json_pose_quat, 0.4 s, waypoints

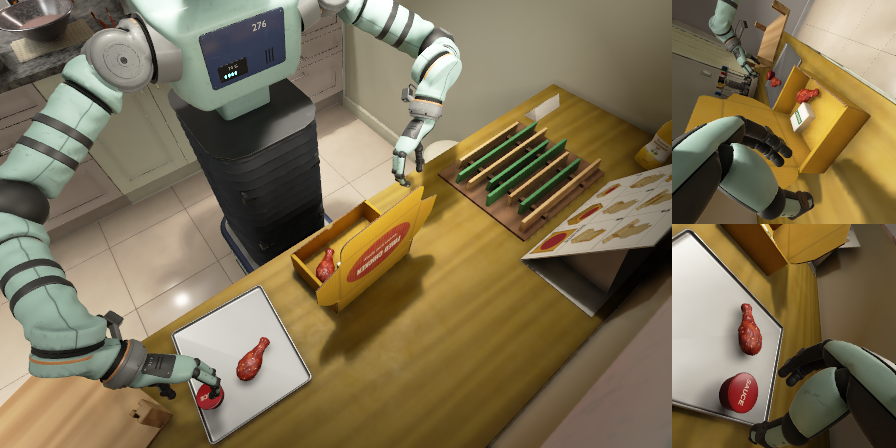R 585 -416 826, 25 -15 -96, 50 87 0, 54, tips 13 6 105, 18 72 105, 3 72 105. L 500 142 895, 34 3 -94, -16 99 -3, 40, tips 13 -13 104, 18 -65 105, 4 -65 106. Base. Camera 822 -278 1445, -47 33 -82, 60 80 -3
{"right": {"position": [0.585, -0.416, 0.826], "rotation": [0.140, 0.254, 0.956, -0.039], "gripper": 0.054, "thumb": [0.013, 0.006, 0.105], "index": [0.018, 0.072, 0.105], "middle": [0.003, 0.072, 0.105]}, "left": {"position": [0.500, 0.142, 0.895], "rotation": [0.174, -0.083, 0.981, 0.002], "gripper": 0.040, "thumb": [0.013, -0.013, 0.104], "index": [0.018, -0.065, 0.105], "middle": [0.004, -0.065, 0.106]}, "base": [0.000, 0.000, 0.000]}

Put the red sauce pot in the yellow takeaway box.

{"right": {"position": [0.589, -0.407, 0.766], "rotation": [0.143, 0.254, 0.956, -0.040], "gripper": 0.059, "thumb": [0.013, 0.003, 0.105], "index": [0.018, 0.075, 0.105], "middle": [0.003, 0.075, 0.105]}, "left": {"rotation": [0.175, -0.083, 0.981, 0.002], "gripper": 0.039, "thumb": [0.012, -0.014, 0.104], "index": [0.018, -0.066, 0.105], "middle": [0.004, -0.065, 0.105]}}
